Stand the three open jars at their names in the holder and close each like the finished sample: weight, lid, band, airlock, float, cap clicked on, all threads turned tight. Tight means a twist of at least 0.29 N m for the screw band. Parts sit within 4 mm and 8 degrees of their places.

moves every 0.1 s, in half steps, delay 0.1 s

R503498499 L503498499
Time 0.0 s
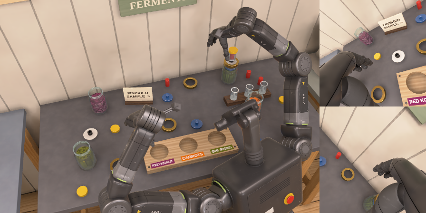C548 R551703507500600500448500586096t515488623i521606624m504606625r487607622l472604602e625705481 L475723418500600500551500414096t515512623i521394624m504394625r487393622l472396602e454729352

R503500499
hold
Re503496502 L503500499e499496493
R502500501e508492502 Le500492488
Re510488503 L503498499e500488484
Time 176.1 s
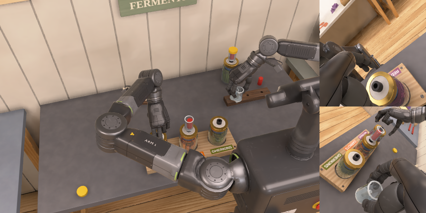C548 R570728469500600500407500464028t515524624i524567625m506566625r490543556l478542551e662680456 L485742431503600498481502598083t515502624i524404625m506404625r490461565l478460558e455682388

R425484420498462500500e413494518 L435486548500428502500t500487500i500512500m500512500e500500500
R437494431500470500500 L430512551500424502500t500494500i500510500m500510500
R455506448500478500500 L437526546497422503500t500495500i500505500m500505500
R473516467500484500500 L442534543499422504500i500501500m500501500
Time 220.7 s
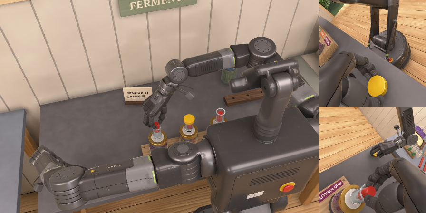C548 R486727431498600499419498441013t514533624i524560625m506561625r490543556l478542551e581675465 L409779390500600500401500515038t515480624i524427625m506428625r490460565l479461559e429693349

R502500500 Lt501480495i499512497m500512496r500500497
Lt501480495r500500497l501500497
Rt503520494i498488496
Rt501510497i499494498m500496498 L506486501i498511498r500500497l500500498
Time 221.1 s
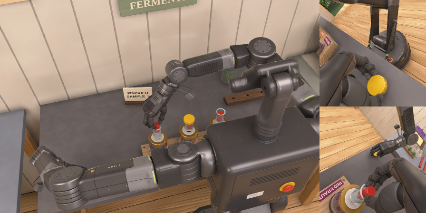C548 R486728431498600499419498441013t514533624i524560625m506561625r490543556l478542551e581676465 L408779390500600500401500515035t515478624i524428625m506429625r491460561l479461556e429693349

Rt500499500i499500500m500500501 L510466502l500500498
Ri500501500m500501500 L522444510e507496471
Rt500499500i500502500m500502500e495494497 L539430518r499499498l500499498e509496465
Rt500499500i500502500m500502500 L558422531e509498463
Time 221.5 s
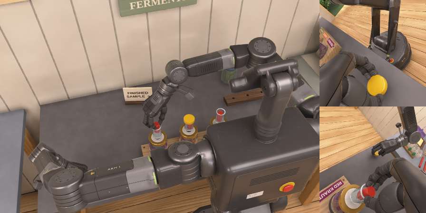C548 R486728431498600499419498441016t514531624i524561626m506562626r490543556l478542551e581676465 L410773391500600500401500515035t515478624i524428625m506429625r491460559l479461553e430692346

Rt500497500i500504500m500503500 L575416539e510498469
R505488505t501493500i500507500m500507500r500498503l500500502 L588414544r500499499l500499499
R511470513t501498500i500503500m500503500r500498506l500498505 L593414548
R527468533t501496500i500504500m500504500r500499504l500499503 L597416551
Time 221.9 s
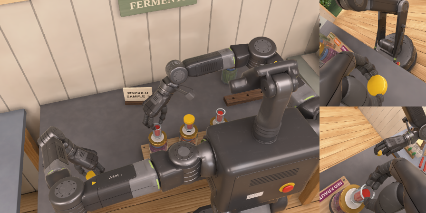C548 R486727431498600499419498441023t514528624i524566626m506566625r490542556l478542551e581675464 L423758398500600500401500515035t515478624i524428625m506429625r490459557l479460552e432692340

R546480555t500493500i500507500m500507500r500500503l501498505 L597418551r500498499l500499499
R569498581t500487500i500513500m500513500r500500502e565512528 L599418551
R583510597e581518532 L598420553
R595518601m500506500r500500502l500500502e586524529 L600424553e487498544
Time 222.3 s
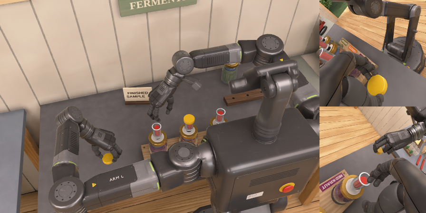C548 R494723440498600499419498441040t515520624i524574626m506575625r490541562l479540557e590675468 L441742407500600500401500515035t515478624i524428625m506429625r490457556l478458551e431691341

R597524598r500500502e589528524 L601426551499500498500
R602528595500500498500r500500502e588534520 L603430552
R603528591r500500502e585528513 L603430552
R605532585e587530507 L601442551
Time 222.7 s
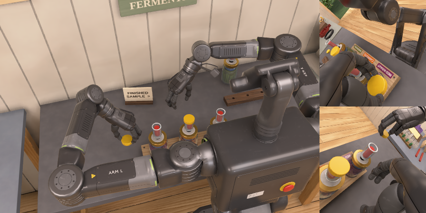C548 R512727460498600499419498441052t515513624i524580626m506581625r490541564l478539559e608680473 L461728418500600499401500516035t515478624i524428625m506429625r490457556l478458551e429690351

R608530582500500498500r500499501e582524502 L599452551
R613534577e585528496 L590478545
R616536572e584526492 L574504535
R618536566e579526489 L550522523
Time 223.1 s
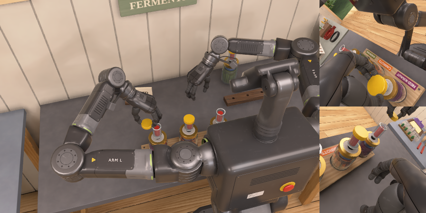C548 R533734477499600499419498441053t515513624i524580626m506581625r490540566l478540559e626686474 L479719428500600499401500516035t515478624i524428625m506429625r490457556l478458551e427688368

R619534560e580522483 L526530511
R622534557500500498500e575520479 L510524502
R627538554e574522477 L502514499
R628538548e568520475
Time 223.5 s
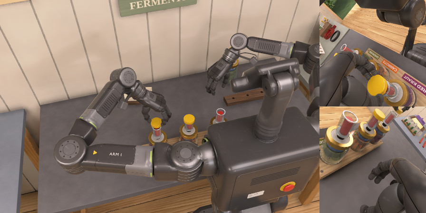C548 R556741489499600499419498441053t515513624i524580626m506581625r490540566l478540559e642691471 L486724431500600499401501515035t515478624i524428625m506429625r490457556l478458551e428688372

R630540542e567520471
R631538538e566516467
R630540532500500498500e560516467
R632540526e556514466
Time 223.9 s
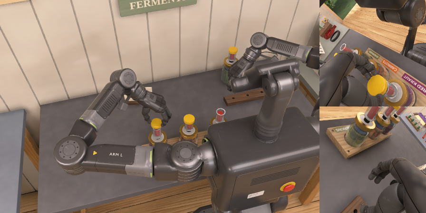C548 R577748497499600499419499441053t515513624i524580626m506581625r490540566l478540559e655695466 L486725431501600499401501515035t515478624i524428625m506429625r490457556l478458551e428688372

R633540522e552514465
R632540518e548512464
R631544512e544512465
R628544509e536512470
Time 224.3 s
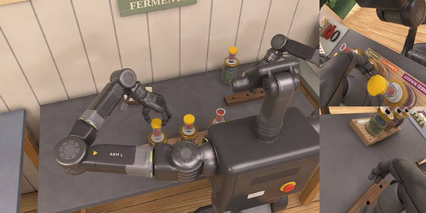C548 R606757503499600499419499441053t515513624i524580626m506581625r490540566l478540559e666698459 L486724431501600499401501515035t515478624i524428625m506429625r490457556l478458551e428688372

R618544504e529512474
R605542501
R587542499500500498500
R562536499
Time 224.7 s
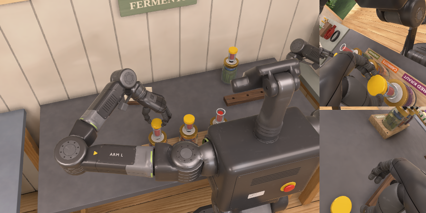C548 R629766505499600499419499441053t515513624i524580626m506581625r490540566l478540559e672700454 L486725431501600499401501515035t515478624i524428625m506429625r490457556l478458551e428689372

R540532497
R519520498
R506508499
R500500500
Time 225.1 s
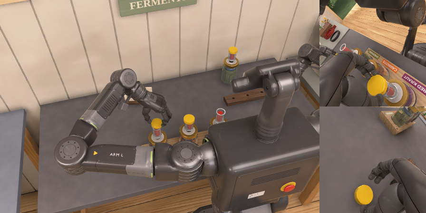C548 R639773505500600499419499441053t515513624i524580626m506581625r490540566l478540559e673703452 L486724431501600499401501515035t515478624i524428625m506429625r490457556l478458551e428689372

hold
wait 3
R497498497 L499500498
hold
hold
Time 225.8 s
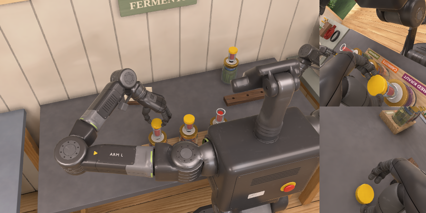C548 R639773505500600499419499441053t515513624i524580626m506581625r490540566l478540559e673703452 L486725431501600499401501515035t515478624i524428625m506429625r490457556l478458551e428689372

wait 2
R498500501502500500500
R498504501 Lt500479495i499511498m499510497
R498508501
R498510500
